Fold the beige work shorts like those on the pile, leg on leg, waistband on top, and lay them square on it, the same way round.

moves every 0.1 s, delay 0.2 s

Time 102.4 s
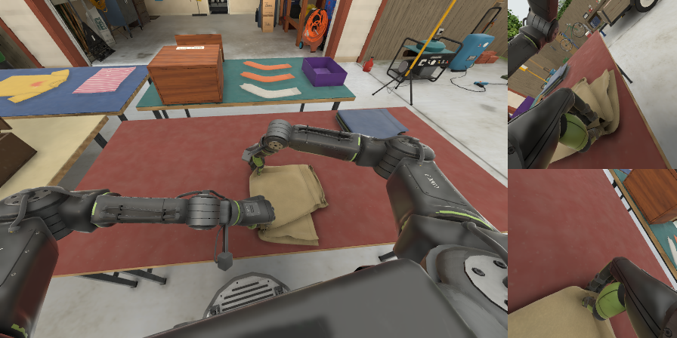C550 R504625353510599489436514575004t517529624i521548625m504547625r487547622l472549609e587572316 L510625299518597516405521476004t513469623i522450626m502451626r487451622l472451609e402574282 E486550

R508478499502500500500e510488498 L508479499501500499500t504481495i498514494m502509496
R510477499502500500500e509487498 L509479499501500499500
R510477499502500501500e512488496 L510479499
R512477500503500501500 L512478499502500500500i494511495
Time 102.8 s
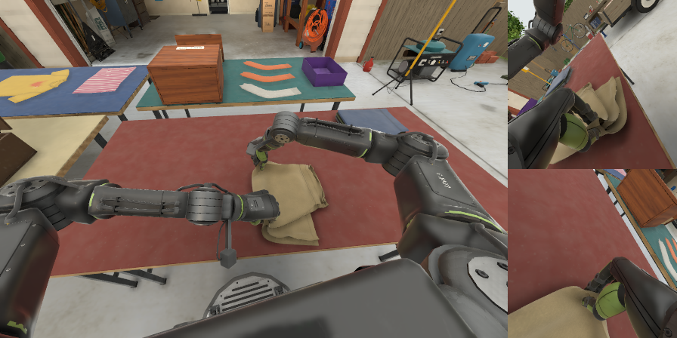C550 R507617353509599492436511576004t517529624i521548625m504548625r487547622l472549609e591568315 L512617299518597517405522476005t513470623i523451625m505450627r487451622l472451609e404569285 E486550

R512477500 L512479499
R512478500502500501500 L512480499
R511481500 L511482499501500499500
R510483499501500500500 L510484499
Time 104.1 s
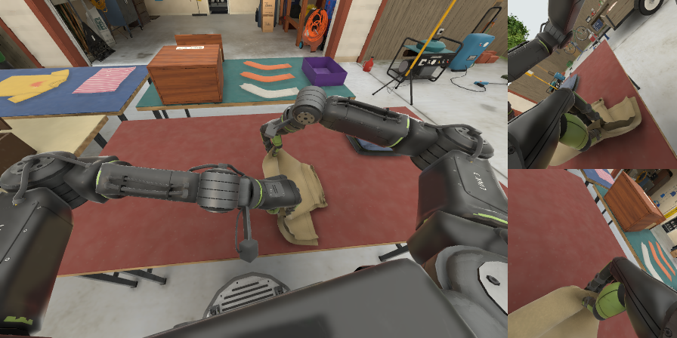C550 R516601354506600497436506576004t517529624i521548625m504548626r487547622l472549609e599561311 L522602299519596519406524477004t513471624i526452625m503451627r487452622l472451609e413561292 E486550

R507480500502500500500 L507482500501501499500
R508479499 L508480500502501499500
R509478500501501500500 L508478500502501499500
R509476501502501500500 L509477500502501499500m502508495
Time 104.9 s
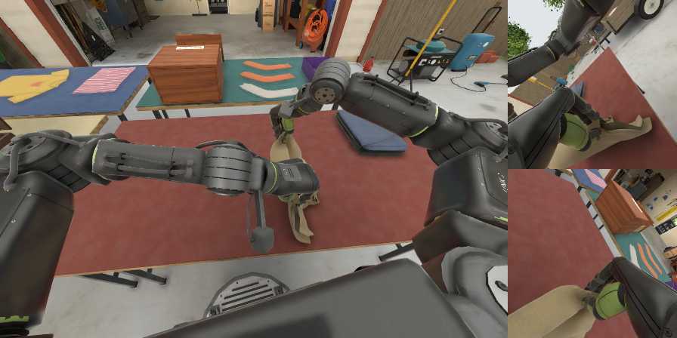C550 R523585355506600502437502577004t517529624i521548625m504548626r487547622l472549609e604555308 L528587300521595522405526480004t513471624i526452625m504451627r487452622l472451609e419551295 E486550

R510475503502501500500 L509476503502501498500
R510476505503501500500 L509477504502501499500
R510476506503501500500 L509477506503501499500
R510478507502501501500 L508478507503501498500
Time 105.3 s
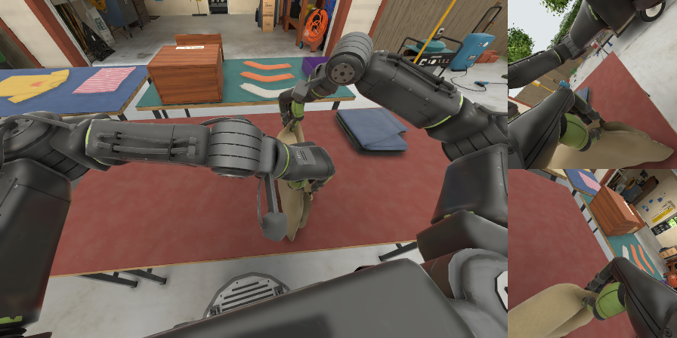C550 R528575356504600504438499578004t516529624i521548625m504548626r487547622l472549609e606551306 L533577302523594524406528482004t514471624i526452625m504450627r487452622l472451609e422544296 E486550

R510478509503501501500 L508479508502501498500
R510480511503501500500 L507480510502501499500
R509481512503501500500 L507482512503502499500
R508482514 L507483514503502498500
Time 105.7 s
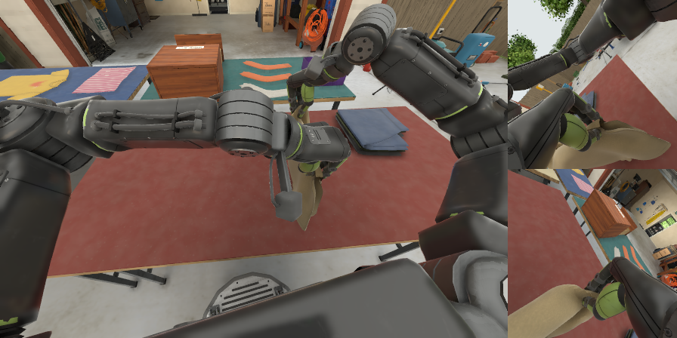C550 R532566360503600508439496579004t516529624i521548625m504548626r487547622l472549609e607549305 L537568305526593527406530485004t514470624i526452625m504450627r487452622l472451609e426539296 E486550

R508484516503501500500 L506484516502501498500
R508485519503501501500 L505486518502501499500e507495501
R507486521503501501500 L505487520503501499500e507495501
R507488523503501500500 L504489522503501499500t504477493i493512495m501510495e507497501
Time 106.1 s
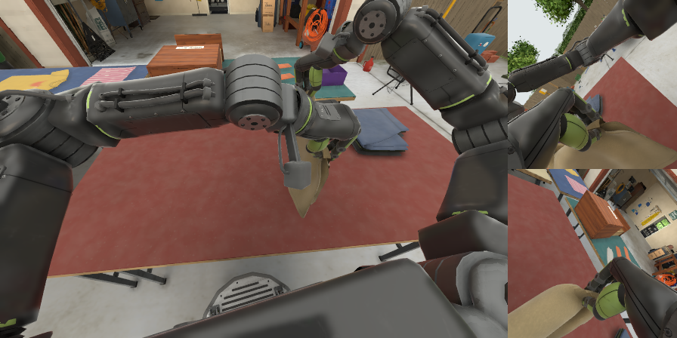C550 R536559367503599511440493580004t516529624i521548625m504548626r487547622l472549609e606547306 L540561312528591530406532488004t514470624i526452625m504450627r487452622l472451609e428537297 E486550

R507490524503501500500 L504490524503501498500t503479494m501509495
R506491526503501500500 L503491526503501498500
R505492528503501501500 L503492527502501499500t505475491i501516493m501509495
R505493529503500501500 L502494529502501499500t505475492i502515494e510497501
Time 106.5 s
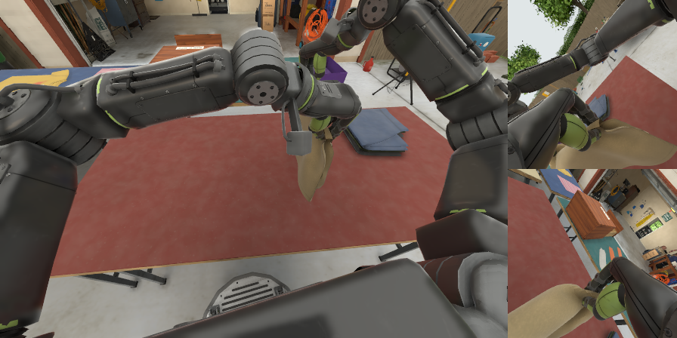C550 R540555377502599515441489580004t516529624i521548625m504548626r487547622l472549609e603546308 L543557322530590532406534491005t513471624i518451625m504451627r487452622l472451609e431536297 E486550

R505494530503500500500 L502495530502501499500t505476492i501514494e508490499
R504494530503501500500 L502496530503501499500t504472490i498516493m499510495e510489499
R504496530503501500500 L501496530503501498500t505468487i497518491m499511494e512492500
R504498530503501500500 L500497530t506464484i497520490m501512493e513495500
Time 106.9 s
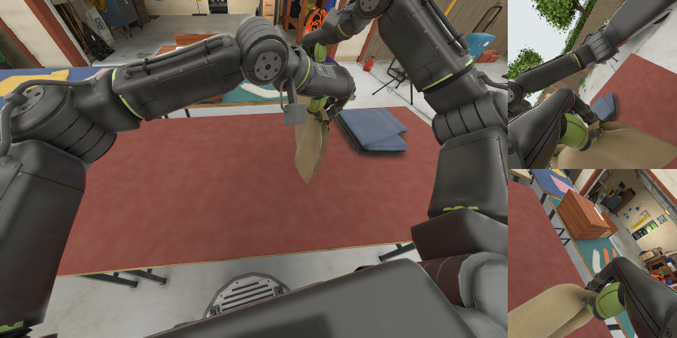C550 R543553390501598518442486580004t516529624i521548625m504548626r487547622l472549609e598545312 L544555335531589534407536493004t514471624i522452625m506451626r487452622l472451609e435535297 E486550

R503498530503501500500m501486492 L500497529502501499500t506461481i497522488m503513492e517497501
R502497529 L501498528t507458478i496525486m501514491e519501501
R502498527502501500500 L500499526502501499500e519504502
R502498523 L500499523e520504502
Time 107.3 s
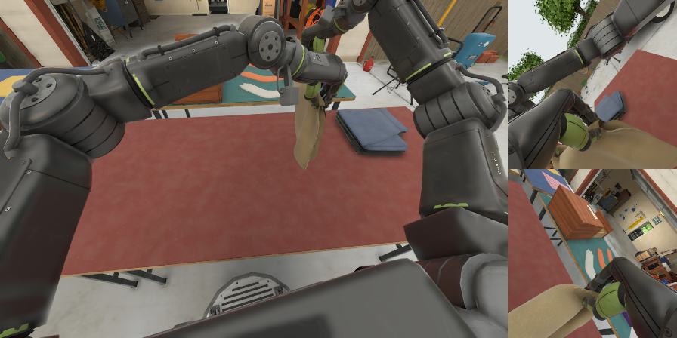C550 R545552404501598521443483580004t516529624i521548625m504548626r487547622l472549609e590543317 L545555349533587536407537496004t514470624i521451625m504452627r487452622l472451609e440533297 E486550

R502499519502500500500t505544478 L499499519
R500498511502500500500 L500499510501500500500t507458479
hold
L499498497
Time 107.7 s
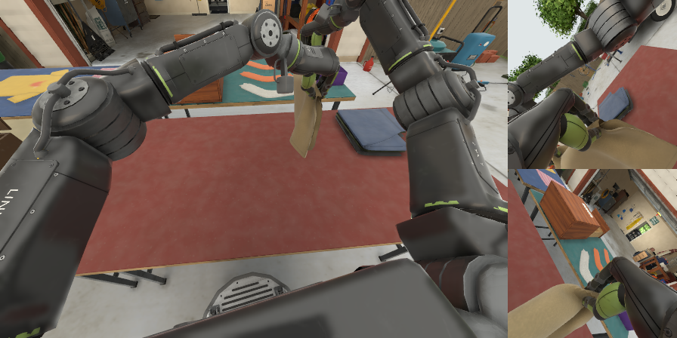C550 R546553414501598522443482581004t516530624i521548625m504548626r487547622l472549609e580540320 L546555359535586537408538497003t514469623i522451625m503451627r487452622l472451609e448534297 E486550

hold
hold
Lt506462482i496523488m502513492
Lt507459479i496525486m502514491
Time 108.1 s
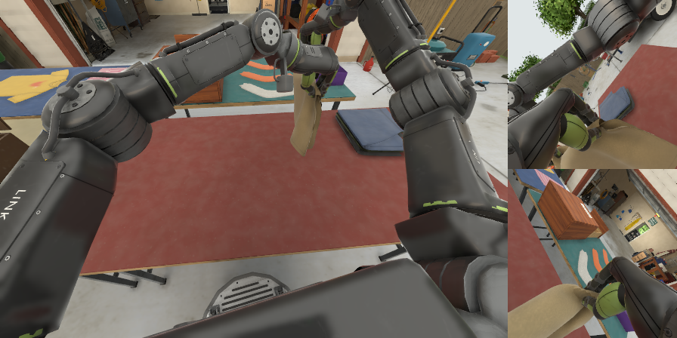C550 R546552416500597523444481580004t516530624i521549625m504548626r487547622l472549609e579540321 L546555361535586537408538498003t514469624i522451625m503451627r487451622l472451609e449535298 E486550

Lt507458478
hold
hold
hold
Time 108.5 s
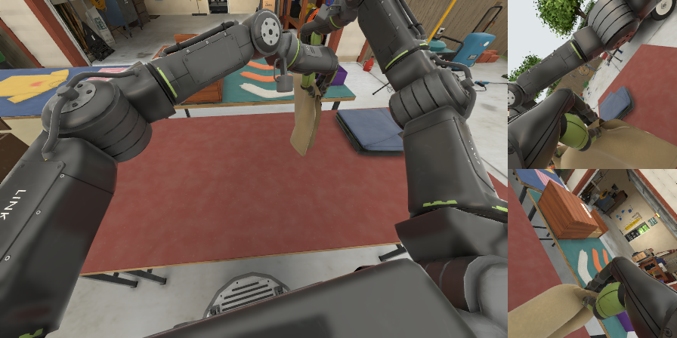C550 R546552416501597523444481580004t516530624i521549625m504548626r487547622l472549609e579540321 L546555361535586537408538497003t514469623i522451625m504451627r487451622l472451609e449535298 E486550

hold
hold
hold
hold
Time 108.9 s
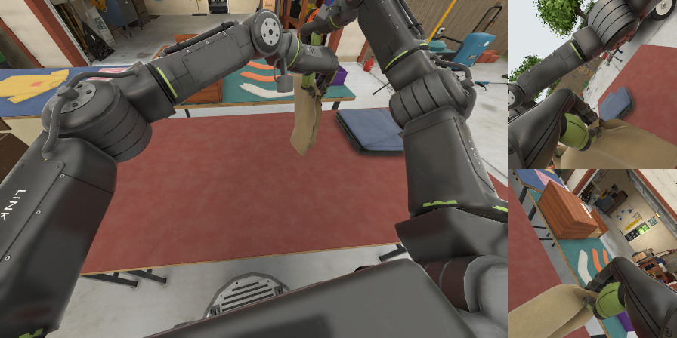C550 R546552416501597523444481580004t516530624i521549625m504548626r487547622l472549609e579540321 L546555361535586537408538497003t514469623i522451625m504451627r487451622l472451609e449535298 E486550

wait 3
R499494498 L499494498
R499489498 L499489498
R499485498 L499486497
R499485498 L499485497t505464484i497522489m501513493e505490497
R499486498 L499486497t504472489i497518491m501511494e506488497
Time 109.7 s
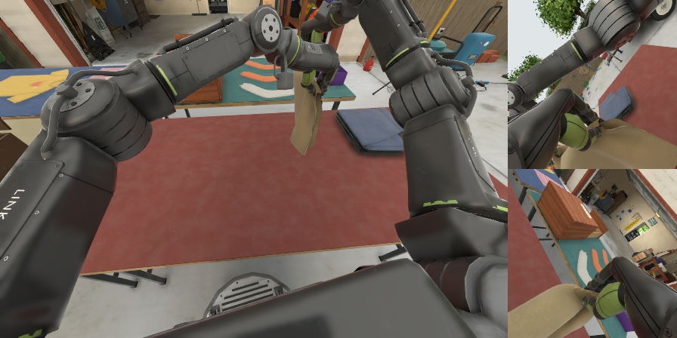C550 R546551416500597523444481580004t516530624i521549625m504548626r487547622l472549609e578539321 L546553361534586537408538497003t514469623i522451625m504451627r487451622l472451609e449534297 E486550

R499488498 L499487498t503478493i498515494m500509495e505491497
R499492498 L499492498i498514494e504496498
Lt504475492i498516493
Lt504476492
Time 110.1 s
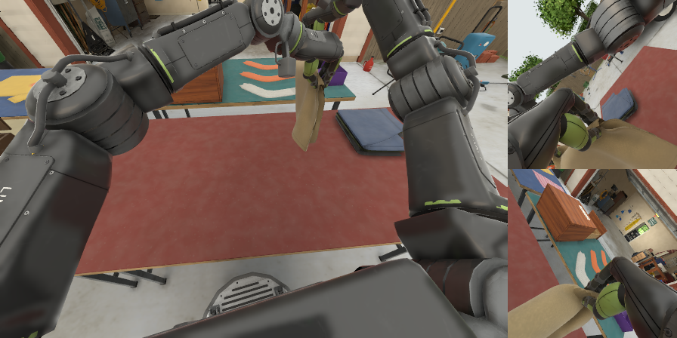C550 R546546416500597523444481580004t516530624i521549625m504548626r487547622l472549609e576535321 L546548361534586537408538497004t514470624i521451625m504451627r487451622l472451609e450530296 E486550

Lt504479493i499514494m503508496
hold
B500499500
Lt504478493 B499495500
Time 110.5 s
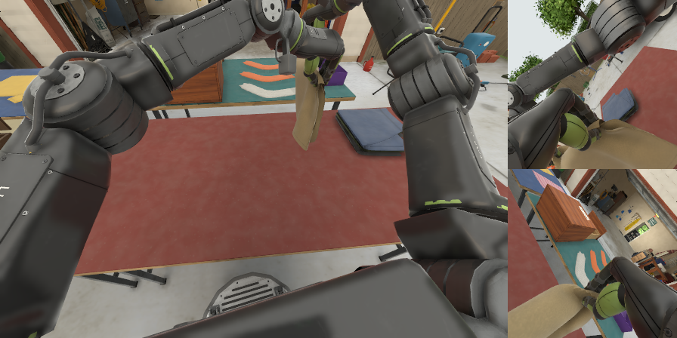C550 R546545416500597523444481580004t516530624i521549625m504548626r487547622l472549609e575535321 L546548361535586537408538497004t513470624i519451625m502451627r487452622l472451609e451529296 E486550

Li502513495 B499490501
B498484502
B497479502
B496474502
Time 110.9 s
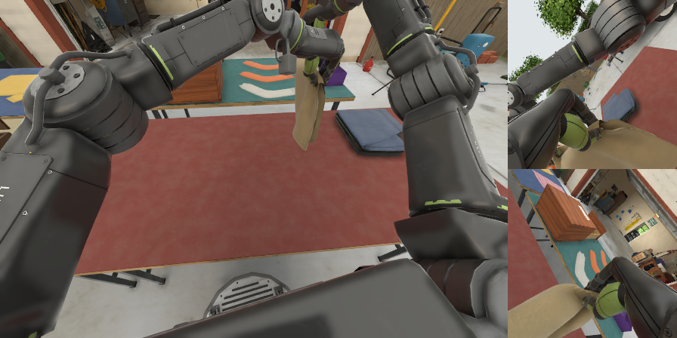C550 R546545416501597523444481580004t516530624i521549625m504548626r487547622l472549609e576535321 L546547361535586537408538497004t513471624i517452625m504452627r487452622l472451609e452529296 E486550

B496470503
B496465503
B495460504
B495456504
